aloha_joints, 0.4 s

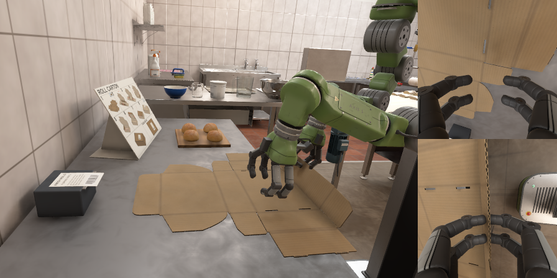R joints -27 -50 79 74 138 110 -10, 403 -65 28, 24 1 -97, -97 -1 -24, 0, tips 18 -8 130, 18 7 131, -18 7 131, -18 -8 131. L joints 0 10 46 55 53 -125 -34, 615 161 81, 18 -15 -97, -14 97 -18, 48, tips 19 32 131, 18 -32 131, -18 -32 131, -18 32 131. Torso joints 710. Base. Camera 846 730 404, -14 -93 -33, -99 13 5
[0.003, 0.177, 0.806, 0.964, 0.926, -2.190, -0.598, 0.38, 0.019, 0.032, 0.131, 0.018, -0.032, 0.131, -0.018, -0.032, 0.131, -0.018, 0.032, 0.131, -0.467, -0.866, 1.377, 1.291, 2.415, 1.922, -0.180, 0.00, 0.018, -0.008, 0.130, 0.018, 0.007, 0.131, -0.018, 0.007, 0.131, -0.018, -0.008, 0.131, 0.710, 0.000, 0.000, 0.000]

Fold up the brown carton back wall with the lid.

[0.147, 0.285, 0.688, 0.937, 0.937, -1.942, -0.732, 0.38, 0.019, 0.032, 0.131, 0.018, -0.032, 0.131, -0.018, -0.032, 0.131, -0.018, 0.032, 0.131, -0.465, -0.868, 1.375, 1.292, 2.416, 1.922, -0.182, 0.00, 0.018, -0.001, 0.126, 0.018, -0.006, 0.123, -0.018, -0.006, 0.123, -0.018, 0.006, 0.123, 0.710, 0.000, 0.000, 0.000]
